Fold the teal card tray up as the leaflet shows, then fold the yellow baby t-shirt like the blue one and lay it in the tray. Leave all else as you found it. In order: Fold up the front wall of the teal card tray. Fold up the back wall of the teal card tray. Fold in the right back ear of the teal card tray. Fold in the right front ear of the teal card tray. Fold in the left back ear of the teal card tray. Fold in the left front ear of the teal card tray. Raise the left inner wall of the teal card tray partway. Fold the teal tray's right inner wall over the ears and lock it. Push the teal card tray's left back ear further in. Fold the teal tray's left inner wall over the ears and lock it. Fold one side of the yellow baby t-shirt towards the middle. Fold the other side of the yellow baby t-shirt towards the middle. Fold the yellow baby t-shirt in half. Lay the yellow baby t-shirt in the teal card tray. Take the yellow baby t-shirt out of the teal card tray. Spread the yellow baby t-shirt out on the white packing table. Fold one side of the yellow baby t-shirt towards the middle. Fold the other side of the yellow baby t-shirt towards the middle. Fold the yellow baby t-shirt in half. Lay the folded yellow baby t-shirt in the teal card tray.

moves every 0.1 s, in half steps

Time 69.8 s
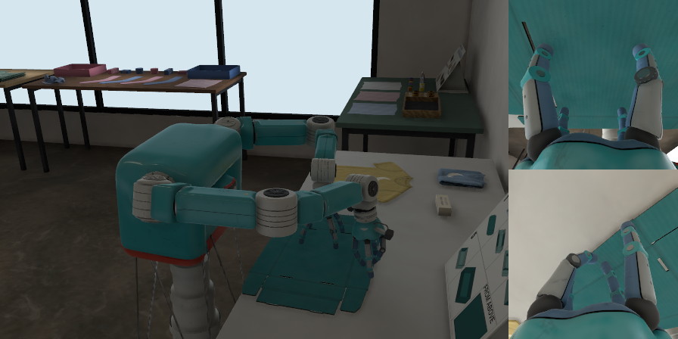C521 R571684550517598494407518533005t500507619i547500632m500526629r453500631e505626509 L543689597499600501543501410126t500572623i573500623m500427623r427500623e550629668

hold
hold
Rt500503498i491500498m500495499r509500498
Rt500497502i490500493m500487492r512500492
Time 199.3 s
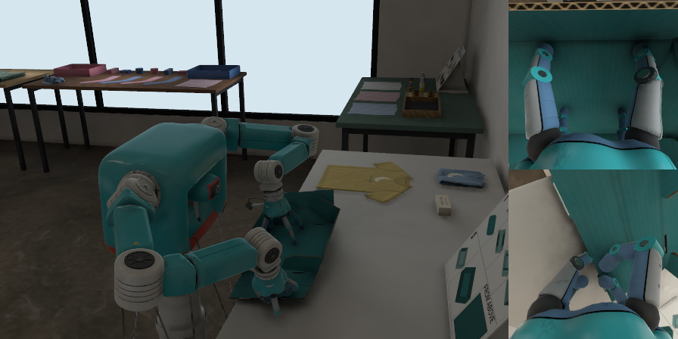C521 R503693520512593535598483511007t500499624i519500591m500520591r481500591e436637463 L513693605516599495456512589126t500573623i573500623m500427623r427500623e537637672

L504520501504500509500
L504522501504500509500
L504522501504500509500
L504520501504500509500r502500501
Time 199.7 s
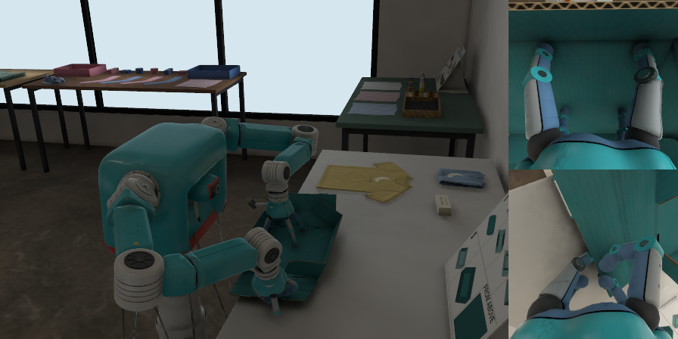C521 R503693520512593535598483511006t500500624i519500591m500520591r481500591e436637463 L513694605506600498455505589126t500573623i573500623m500427623r427500623e537638673

L504520501504500507500t500494502
Rt500499500 L502520501503500505500
L502520501503500503500t500494501r502500500
L502520501502500501500
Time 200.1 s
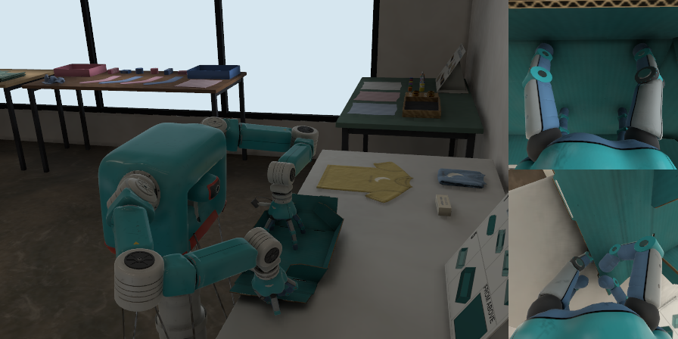C521 R503693521512593536598483511007t500500624i519500591m500520591r481500591e436637463 L514694605500600499455501589126t500573623i573500623m500427623r427500623e537639674

Rt500500499 Lr503500500
R502498500 L502522501502500501500
Lt500494502r503500501
Lt500494503
Lm500503501r504500502
hold
L500522502r504500502
hold
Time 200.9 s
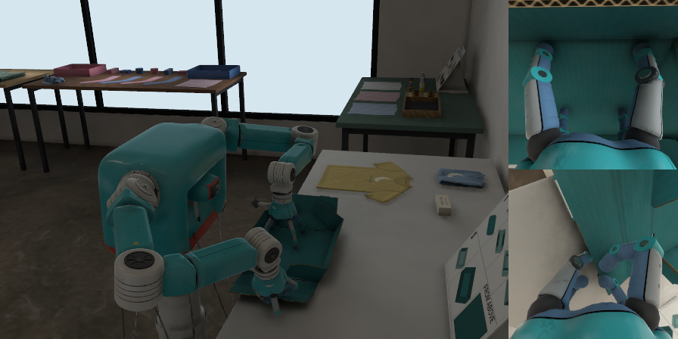C521 R503693521512593536598483511007t500500623i519500591m500520591r481500591e436637463 L514694605500600499455501589126t500573623i573500623m500427623r427500622e537639674

R500494502t500501500 Li494500502
R497488505 Lr504500503
R496480509 Lm500503502
R500472510496500501500
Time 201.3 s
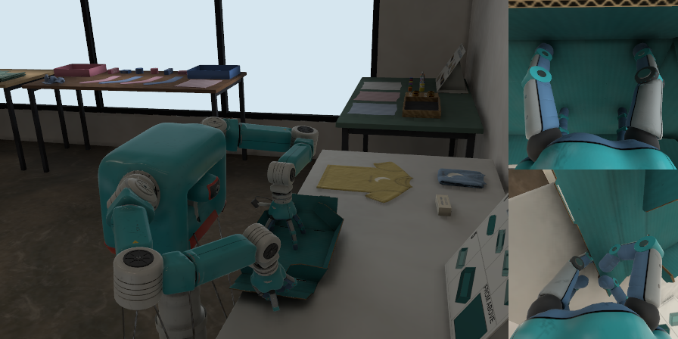C521 R502690522512593535598483511006t500501623i519500591m500520591r481500591e436637462 L514694605500600499455501589126t500573623i573500623m500427623r426500623e537639674

R503466512494500501500t500500501 Lr505500502
R506464515493500504500
R506460517491500504500 Lr505500501
R510456522489500505500t500499500e537474509 Lt500493503m500503501
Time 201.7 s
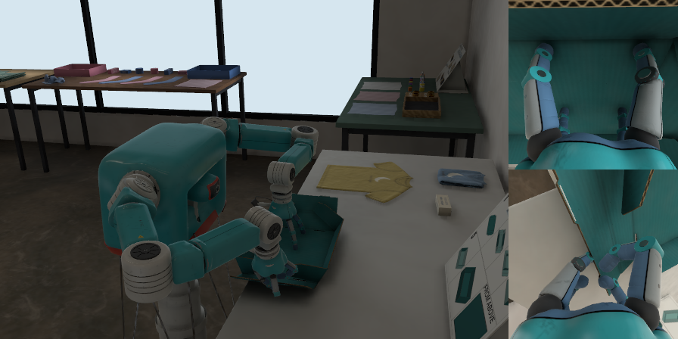C521 R503684524510595530598486512006t500500624i519500591m500520591r481500591e441634464 L514694605501600499455501589126t500573623i573500623m500427623r427500623e537639674

R511456528487500505500t500499500e547476515
R512456532486500503500
R513458536486500503500t500501499
R514462540487500505500 Lr505500502
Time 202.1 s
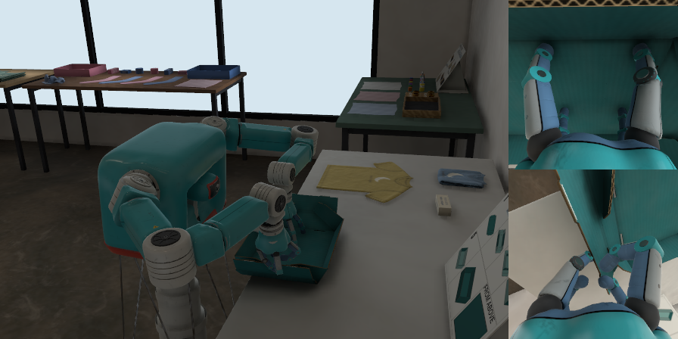C521 R505675531507598521599490513008t500499624i519500591m500520591r481500591e451629467 L514694605500600500455501589126t500573623i573500623m500427623r427500623e537639674

R517466543487500505500
R518470545486500503500 Lt500493502
R518476547488500503500t500502499
R518482545491500504500t500503498 Lm500504502
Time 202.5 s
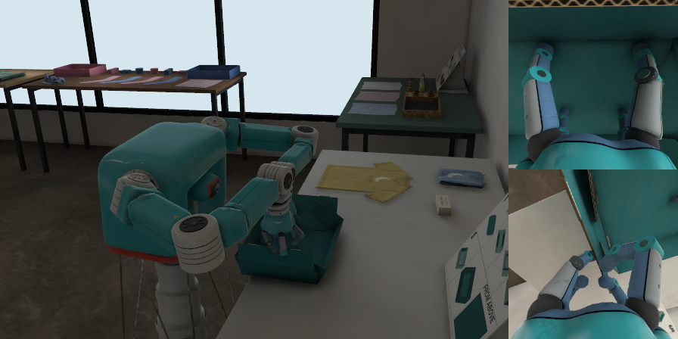C521 R508669540504599511599494514008t500498624i519500591m500520591r481500591e465626475 L514694605500600499455501589126t500573623i573500623m500427623r427500623e537639674

R516486539493500504500
R513492534494500501500t500503498 Lr506500502
R512496532496500501500
R512498530 Lm500504501
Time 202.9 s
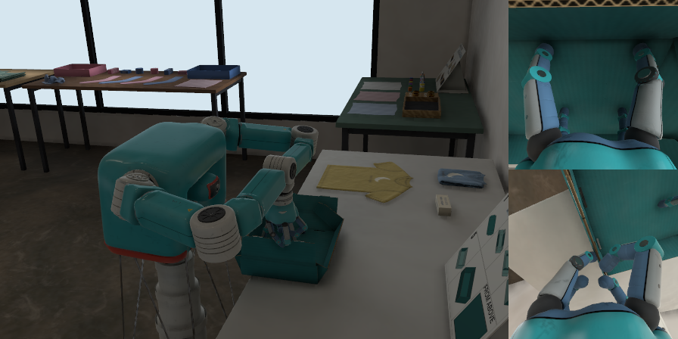C521 R511667549502600506599497514006t500500623i519500591m500520591r481500591e473625483 L514694605500600499455501589126t500573623i573500623m500427623r427500623e537639674

R511500528t500502499
R511504528
R511508528
R511512528 Lr506500503
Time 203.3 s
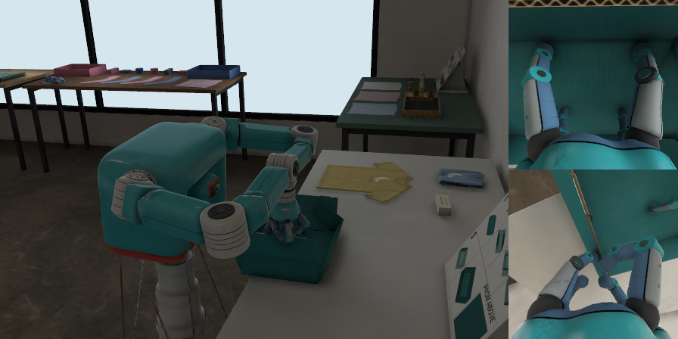C521 R513668555502600506599497514006t500500623i519500591m500520591r481500591e478625487 L514694605500600500455500589126t500573623i573500623m500427623r427500623e537639674

R511516526t500502499
R510520522 Lm500505502
R508518516
hold
